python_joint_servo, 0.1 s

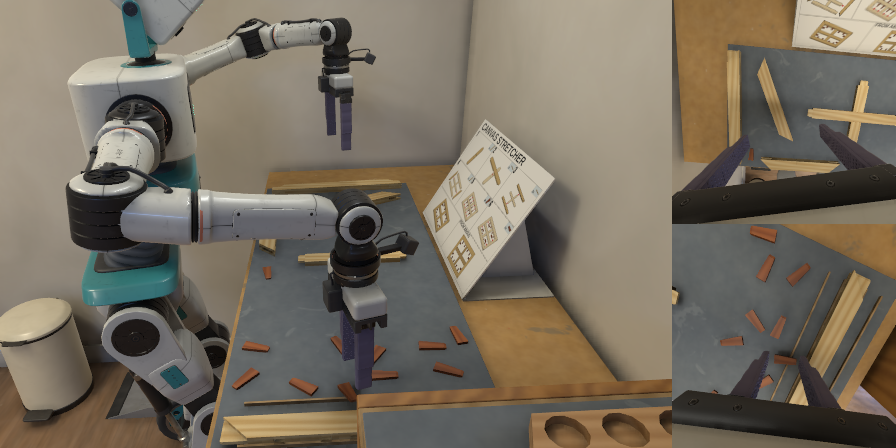R joints 84 95 -92 95 -90 81 -2, 338 -572 67, 0 1 -100, 2 -100 -1, 54. L joints 107 20 -93 80 105 -95 60, 500 80 230, 0 0 -100, 0 -100 0, 128. Torso joints 367. Base. Camera 162 -1144 613, 23 86 -45, 96 -27 -3
right.servo_j([1.462, 1.662, -1.613, 1.650, -1.562, 1.420, -0.034])
right.gripper.move(0.054)
left.servo_j([1.859, 0.354, -1.621, 1.402, 1.830, -1.665, 1.055])
left.gripper.move(0.128)
torso.move(0.367)
base.move(0.000, 0.000, 0.000)

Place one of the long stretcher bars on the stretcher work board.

right.servo_j([1.458, 1.680, -1.609, 1.534, -1.550, 1.421, -0.015])
left.servo_j([1.865, 0.351, -1.618, 1.396, 1.835, -1.672, 1.053])
torso.move(0.363)
